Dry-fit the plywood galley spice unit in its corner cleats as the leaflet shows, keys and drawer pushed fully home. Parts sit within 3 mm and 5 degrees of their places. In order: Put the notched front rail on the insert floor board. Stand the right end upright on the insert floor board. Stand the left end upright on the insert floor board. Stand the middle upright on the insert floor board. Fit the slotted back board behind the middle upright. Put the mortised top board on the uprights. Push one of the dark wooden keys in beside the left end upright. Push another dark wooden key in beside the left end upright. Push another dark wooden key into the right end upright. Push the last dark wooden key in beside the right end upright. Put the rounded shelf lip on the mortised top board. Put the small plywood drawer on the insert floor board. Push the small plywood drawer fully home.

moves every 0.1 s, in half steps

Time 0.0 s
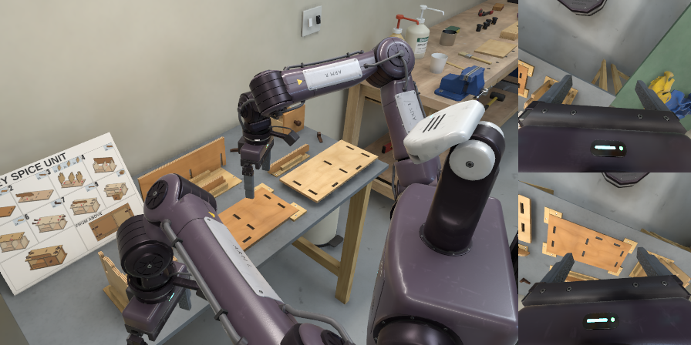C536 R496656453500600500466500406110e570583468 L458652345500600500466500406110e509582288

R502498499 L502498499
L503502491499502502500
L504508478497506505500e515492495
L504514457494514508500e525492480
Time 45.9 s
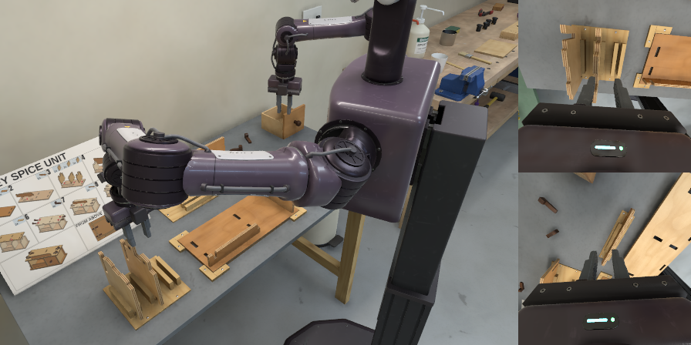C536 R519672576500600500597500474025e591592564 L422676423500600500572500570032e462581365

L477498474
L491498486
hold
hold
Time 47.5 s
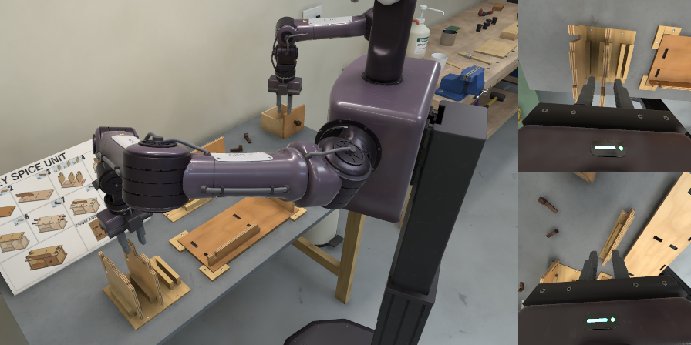C536 R519672576500600500597500474025e591592564 L420681421500600500572500570032e462584365

L501556498
L501556498e489538512
L501550498
L503542497501500502468
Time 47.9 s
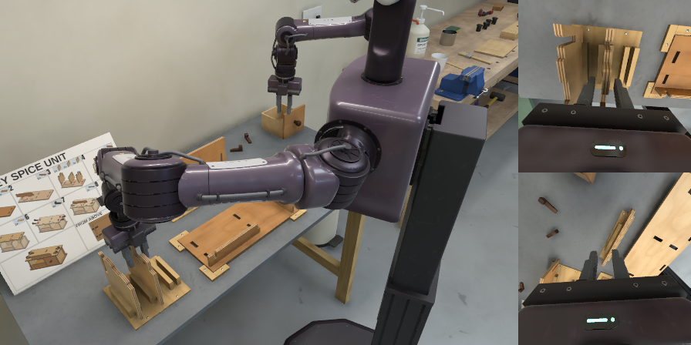C536 R519672576500600500597500474025e591592564 L420693421500600500572500570032e460591367

L501528498
L502514499
hold
L501500498
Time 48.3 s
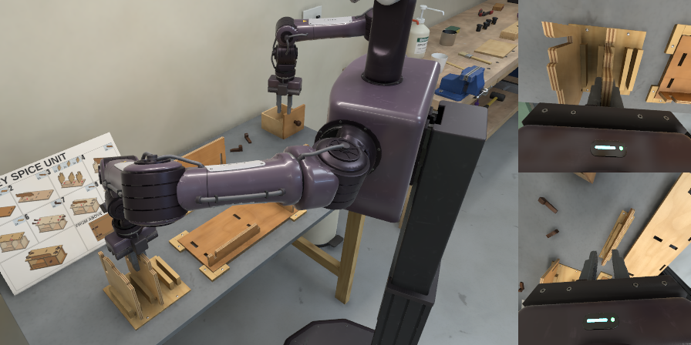C536 R519672576500600500597500474025e591592564 L420697421500600500572501570009e459593367

hold
hold
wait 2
L501492498
L501482498
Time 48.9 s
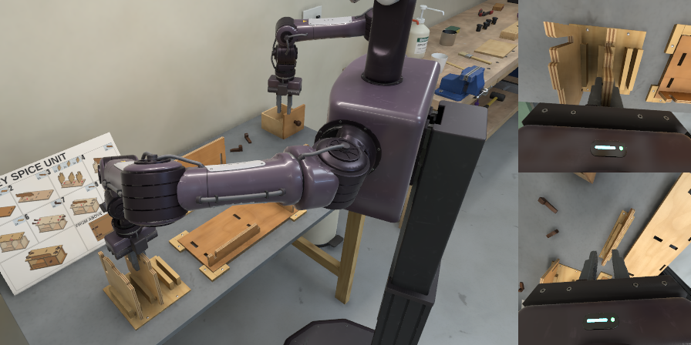C536 R519672576500600500597500474025e591592564 L420697421500600500572500570009e459592367

L502466499
L504454499
L504454501
L510462505
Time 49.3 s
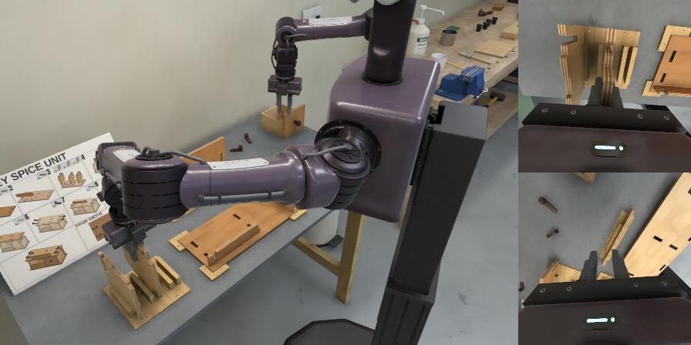C536 R519672576500600500597500474025e591592564 L421688421499600500572501570009e460589365

L532472528
L556482552
L570484564
L575486567e491490538
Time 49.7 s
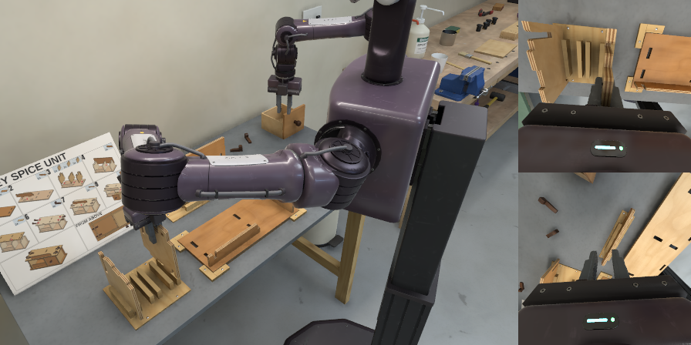C536 R519672576500600500597500474025e591592564 L433684433499600500572501570009e460587368

L575486567e491490545
L572488566e491492547
L567492561
L558496553
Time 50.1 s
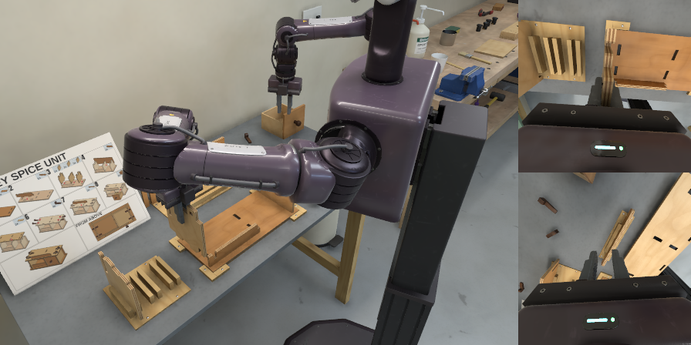C536 R519672576500600500597500474025e591592564 L446682447499600500572501570009e458585378

L545506538
L530516524502500499500
L516520510
L506520500
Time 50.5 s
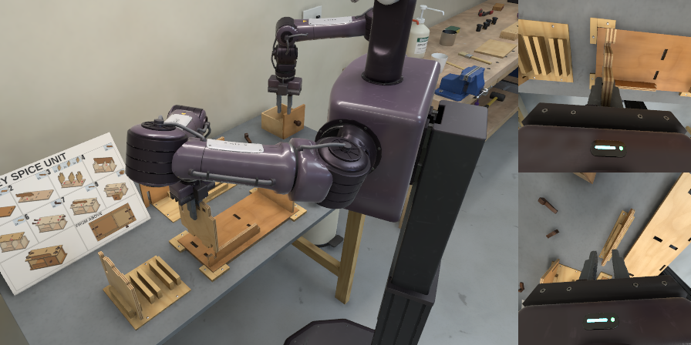C536 R519672576500600500597500474025e591592564 L454685453500600500572500570009e457587385

hold
L499502498
hold
hold
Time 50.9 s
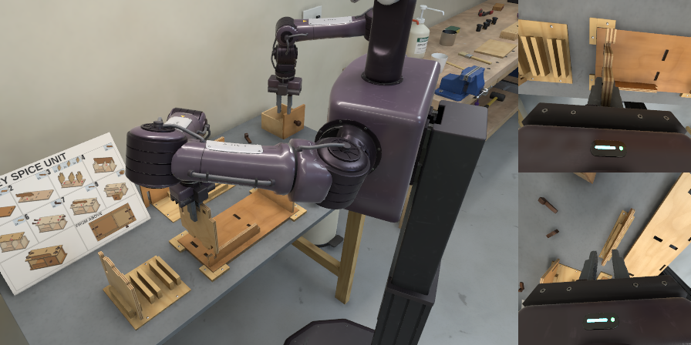C536 R519672576500600500597500474025e591592564 L453686454500600500572500570009e457588385

hold
L501498496
L500498494
L500496494
hold
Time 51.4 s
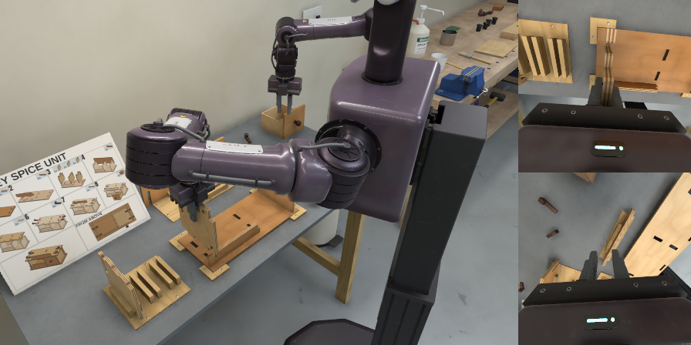C536 R519672576500600500597500474025e591592564 L453686453500600500572500570009e457588384

hold
hold
L501502498
L501506498
L501510498
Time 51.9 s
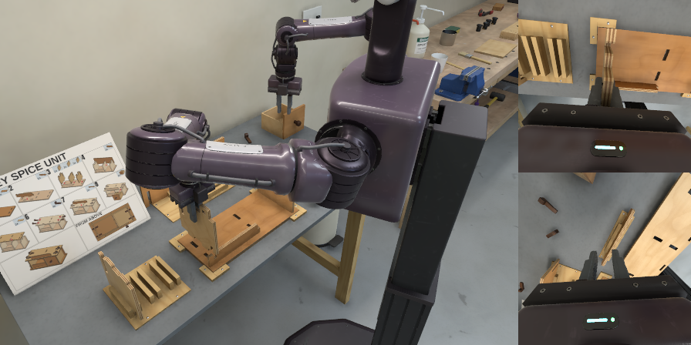C536 R519672576500600500597500474025e591592564 L453687453500600500572500570009e457588385

L501510498
L501510498
L501508498
L501508498
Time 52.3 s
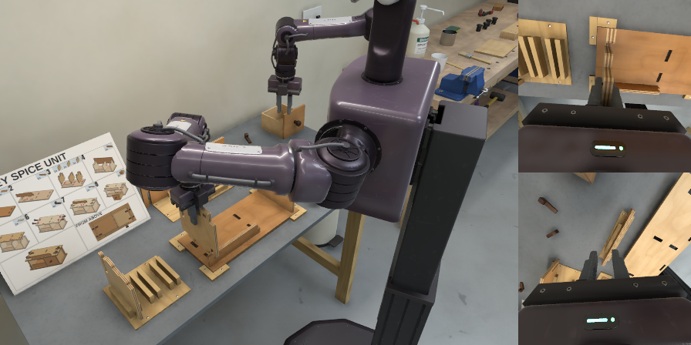C536 R519672576500600500597500474025e591592564 L453689453500600500572500570009e456590385

L501510498
L501510498
L503510497
L503510497
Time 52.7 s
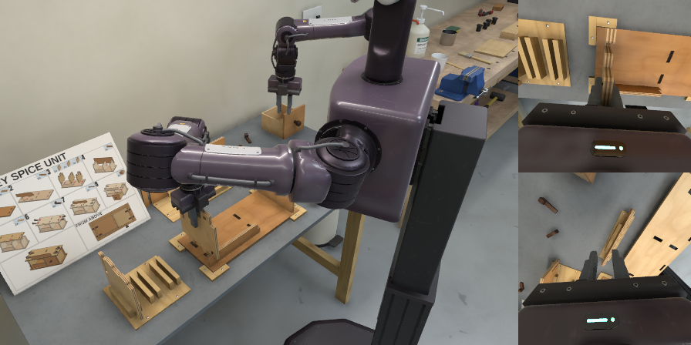C536 R519672576500600500597500474025e591592564 L453692453500600500572500570009e456591386

L501508498
L501508498
L501510498
L501510498
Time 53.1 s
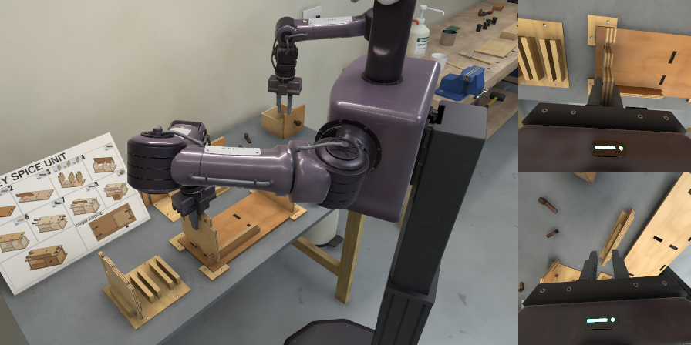C536 R519672576500600500597500474025e591592564 L454694453500600500572500570009e456593386

L501508498
L501506498
L501502496
hold
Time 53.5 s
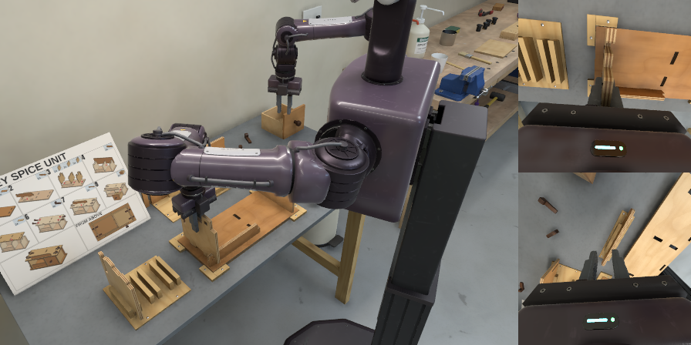C536 R519672576500600500597500474025e591592564 L454696453500600500572500570009e456593387

L499498496
L498498494
L498498494
hold
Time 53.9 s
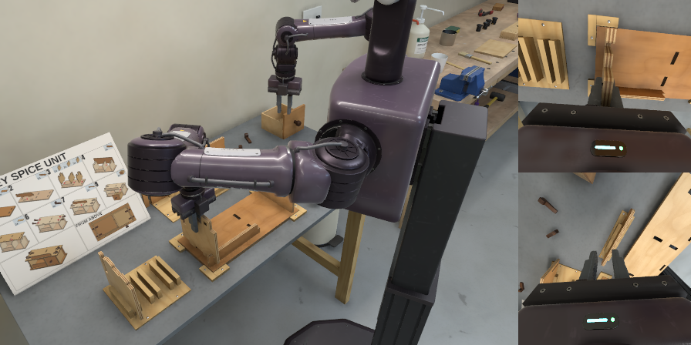C536 R519672576500600500597500474025e591592564 L453696453500600501571500570009e456593386

L501500498
L502500499
L502500501
L505498503
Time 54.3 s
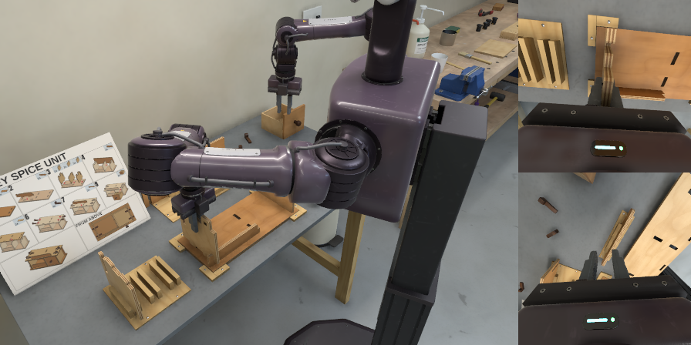C536 R519672576500600500597500474025e591592564 L453696453500600500572500570009e456594387

L505498503
hold
L503500497
L502502493
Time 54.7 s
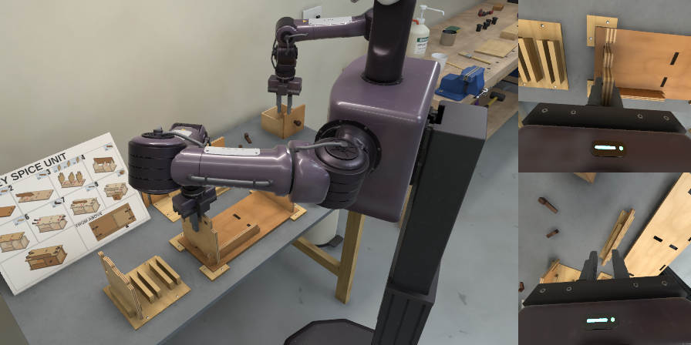C536 R519672576500600500597500474025e591592564 L454696454499600500572501570009e456594387

L501502491
L502502493
L501506496
L501510498
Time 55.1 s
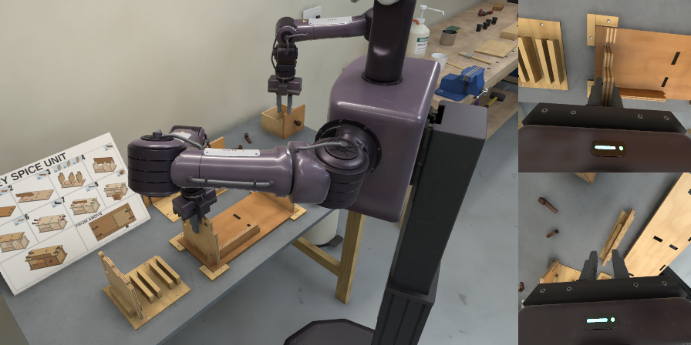C536 R519672576500600500597500474025e591592564 L454698453499600501572500570009e456594386

L501510498
L499508498
hold
hold
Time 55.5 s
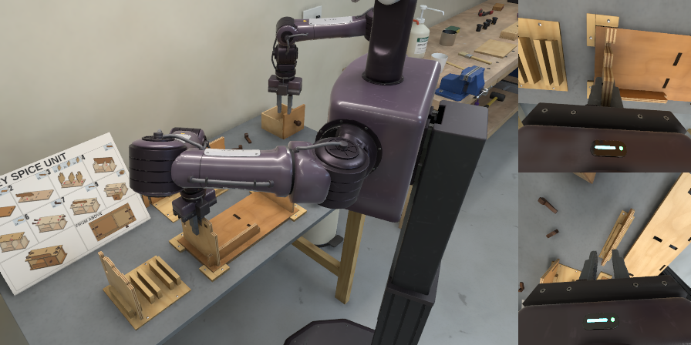C536 R519672576500600500597501474025e591592564 L453699453500600500572500570009e456595387

hold
L499500498500500500500
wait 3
L501498498
hold
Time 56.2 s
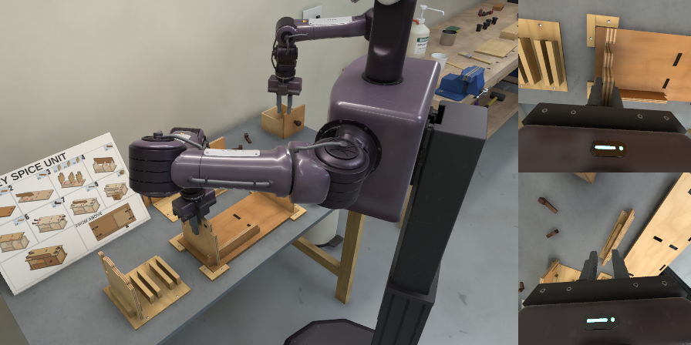C536 R519672576500600500597500474025e591592564 L453699453500600500572500570009e456595387

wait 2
L501500498500500500515
L501502498
L503504497
hold
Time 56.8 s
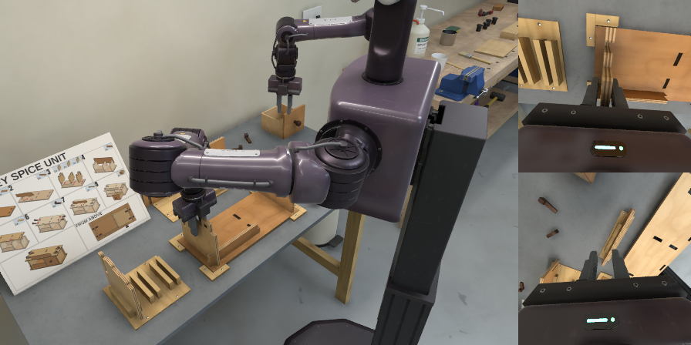C536 R519672576500600500597500474025e591592564 L454699453500600500572500570024e456595387

hold
hold
hold
hold
L501488496
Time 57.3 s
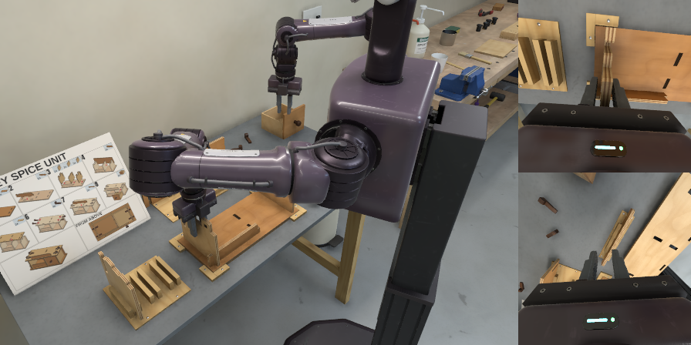C536 R519672576500600500597500474025e591592564 L454699453500600500572500570024e456595387

L501474496
L501456498
L501438498500500500508
L501430498
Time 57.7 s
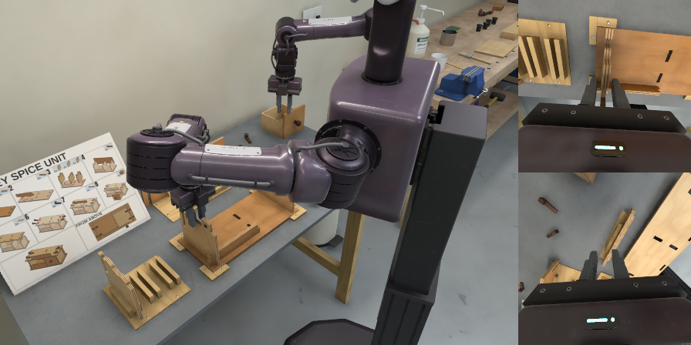C536 R519672576500600500597500474025e591592564 L453688453500600500572500570024e456591385

L498434494
L483448480e510454486
L466466464e512458478
L448484447e508484466
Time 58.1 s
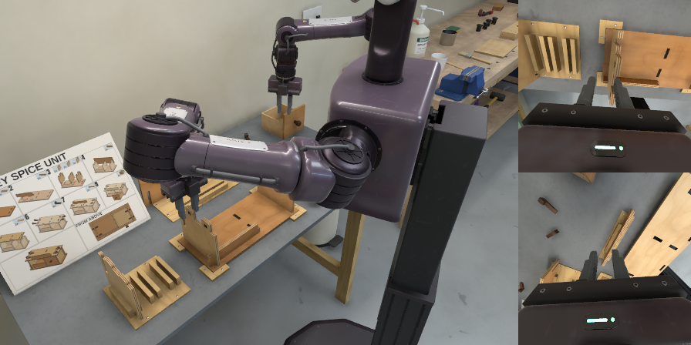C536 R519672576500600500597500474025e591592564 L448678448500600500572500570032e458582380

L436498434e507500454
L430504427e507504456
L430504427
L431502431
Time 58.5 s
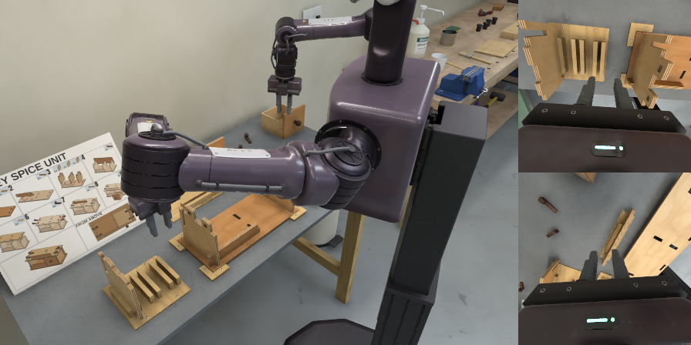C536 R519672576500600500597500474025e591592564 L432679433500600500572500570032e460583370

L433502431
L432502429
L432502429
L439502437
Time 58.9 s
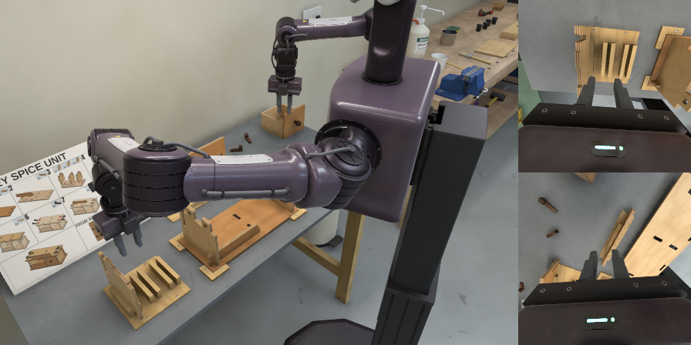C536 R519672576500600500597500474025e591592564 L417679417500600500572500570032e462584364

L448502445
L463500461
L480500477
L492500488
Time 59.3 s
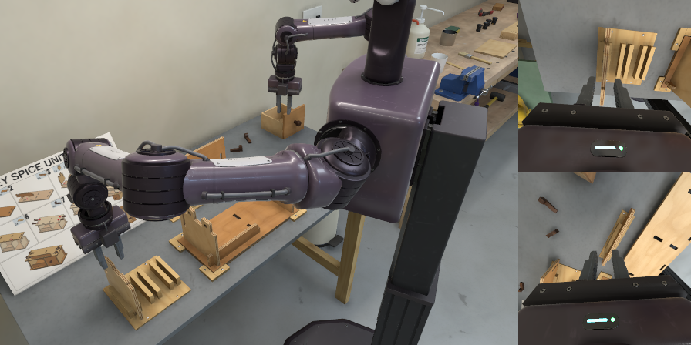C536 R519672576500600500597500474025e591592564 L410680410500600500572500570032e462585363

hold
L502498499
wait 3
L502498499
L502498501
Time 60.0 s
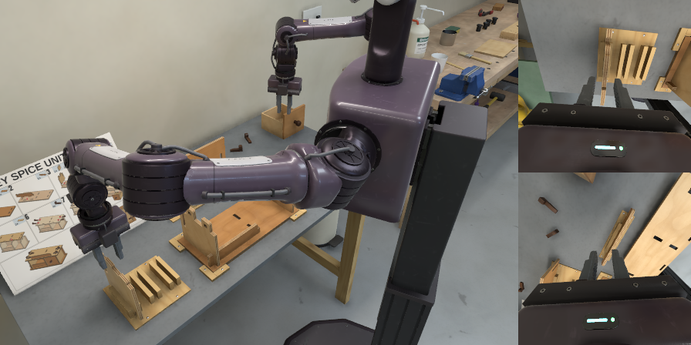C536 R519672576500600500597500474025e591592564 L409680410500600500572500570032e462585363

hold
hold
hold
L503506497
L503516497
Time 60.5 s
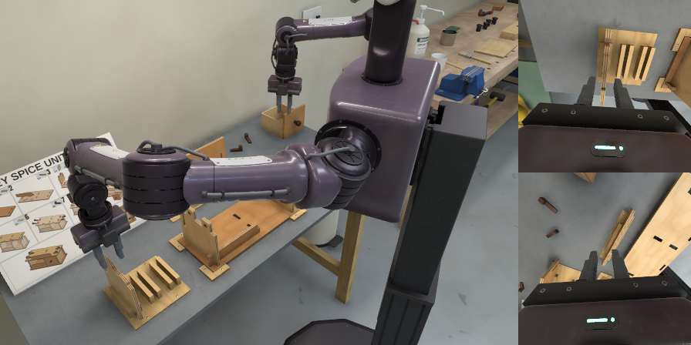C536 R519672576500600500597500474025e591592564 L410680410500600500572500570032e462585363

L502528499
L502540499
L501548498
L501548498e492536507
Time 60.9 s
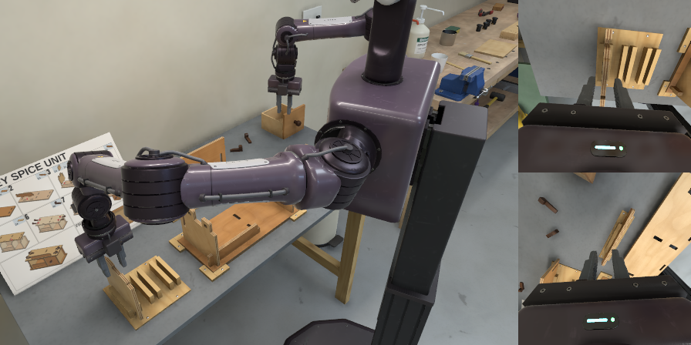C536 R519672576500600500597500474025e591592564 L410689410500600500572500570032e461589365

L502542499
L503534497500500500468
L502520499
L502510499
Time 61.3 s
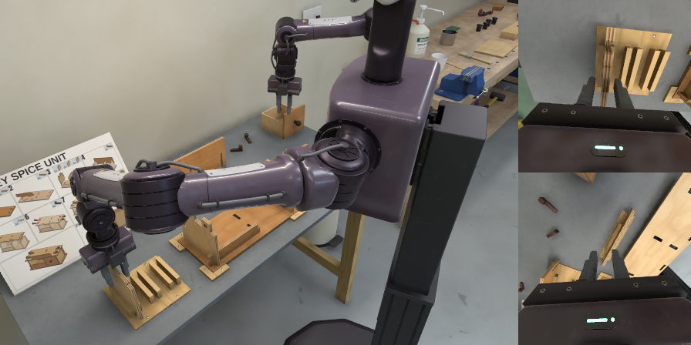C536 R519672576500600500597500474025e591592564 L410697410500600500572500570032e460594366

L502504499
hold
hold
hold
hold
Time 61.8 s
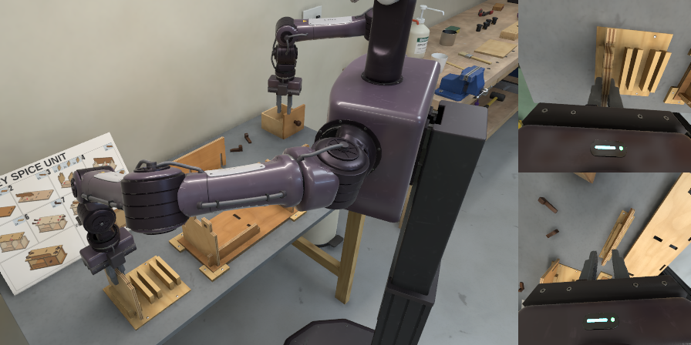C536 R519672576500600500597500474025e591592564 L410698411500600500572500570009e459595366

L503490497
L504480499
L502464499
L502452499
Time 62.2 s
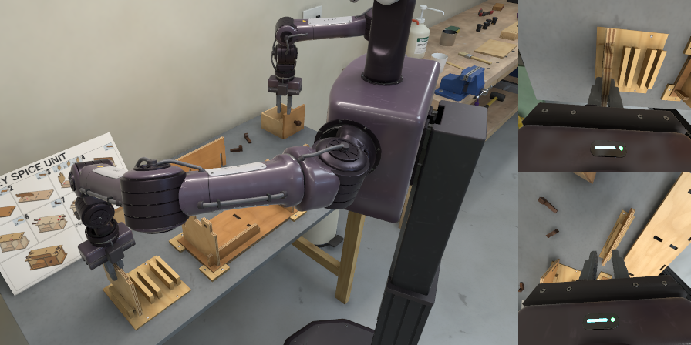C536 R519672576500600500597500474025e591592564 L410692411500600500572500570009e460593364

L504452501
L512458507
L531454526
L552448547
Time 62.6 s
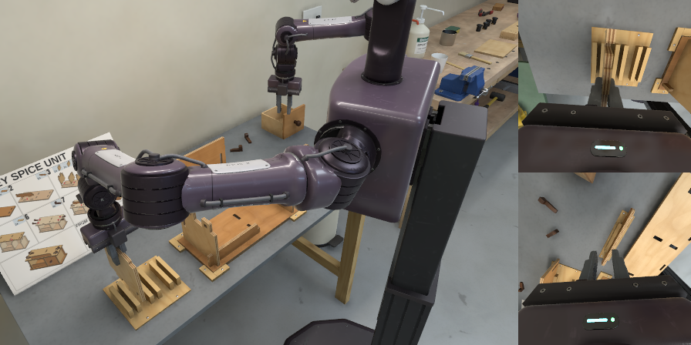C536 R519672576500600500597500474025e591592564 L414682415500600500572500570009e461589363

L564444558
L567444561e500472519
L567444561e502456527
L567444561e504448534
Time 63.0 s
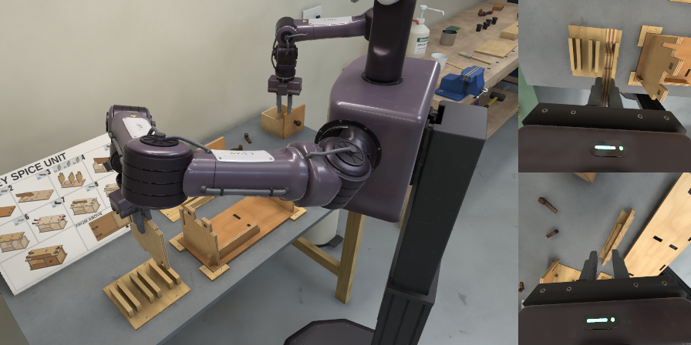C536 R519672576500600500597500474025e591592564 L427671427499600500572501570009e462582365

L566444559e505450538
L566444559e508450539
L566446559e509452543
L567452561e511452549
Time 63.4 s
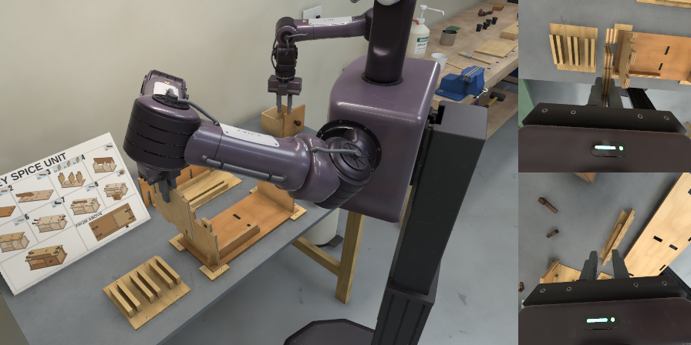C536 R519672576500600500597500474025e591592564 L443658443500600500572501570009e464570373

L567466563e510458553
L570480564e507472556
L569498562
L567514561
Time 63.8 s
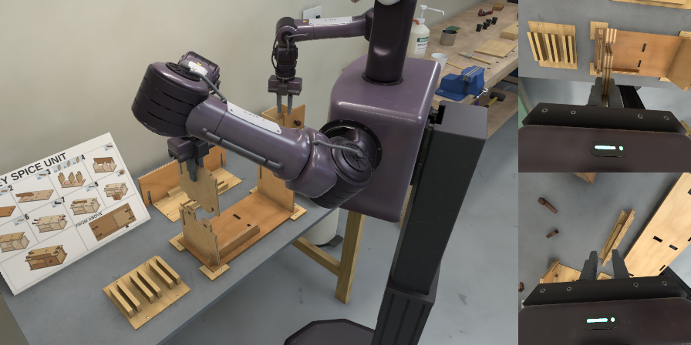C536 R519672576500600500597500474025e591592564 L458655458500600499572501570009e466564385

L566534557
L563550554
L560560553502500499500
L558564553
